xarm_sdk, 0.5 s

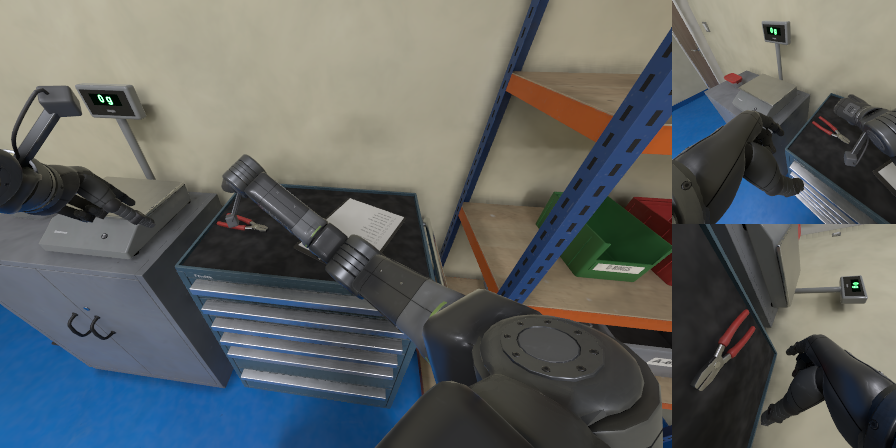R 732 -250 118, 41 -59 -69, 84 54 4, 67, tips 15 -9 124, 15 103 125, 6 43 75, -10 40 67, -22 39 60. L 551 1 268, 10 -51 -86, -98 -20 0, 50, tips 15 -2 124, 16 -91 126, 6 -43 75, -10 -40 66, -21 -39 60. Camera 63 -53 524, 61 -48 -63, -61 -79 0
right.set_servo_cartesian([731.8, -250.3, 117.6, 176.4, 46.1, 119.8])
right.set_gripper_position(595)
right.move_thumb(15.2, -9.1, 123.9)
right.move_index(15.2, 102.8, 124.7)
right.move_middle(5.9, 43.4, 74.7)
right.move_ring(-10.0, 40.3, 66.7)
right.move_little(-21.5, 39.5, 59.9)
left.set_servo_cartesian([550.8, 1.4, 267.5, -179.9, -31.1, -78.7])
left.set_gripper_position(446)
left.move_thumb(15.4, -1.8, 124.2)
left.move_index(15.5, -91.1, 125.8)
left.move_middle(5.9, -43.3, 74.6)
left.move_ring(-9.7, -40.1, 66.5)
left.move_little(-21.5, -39.2, 60.0)

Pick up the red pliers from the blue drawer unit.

right.set_servo_cartesian([764.9, -264.7, 51.4, 194.6, 44.8, 141.8])
right.move_thumb(15.3, -9.2, 124.4)
right.move_index(15.0, 102.5, 124.8)
right.move_middle(5.9, 43.4, 75.0)
right.move_ring(-10.1, 40.3, 66.7)
right.move_little(-21.3, 39.5, 60.0)
left.set_servo_cartesian([550.8, 1.6, 267.6, -179.8, -31.1, -78.8])
left.set_gripper_position(444)
left.move_thumb(15.3, -2.5, 124.9)
left.move_index(15.6, -91.3, 125.8)
left.move_middle(6.0, -43.3, 74.7)
left.move_ring(-9.8, -40.1, 66.2)
left.move_little(-21.3, -39.2, 60.1)
